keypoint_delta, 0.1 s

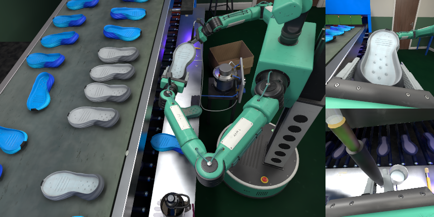R 72 1018 1341, -79 61 1, 0 -2 100, 15. L -18 848 891, 25 13 96, 95 17 -27, 96. Base. Camera 1920, -8 78 62, 99 11 0

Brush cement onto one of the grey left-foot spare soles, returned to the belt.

R500499500501501514501501485 L500459448455505525469502488 B500500500
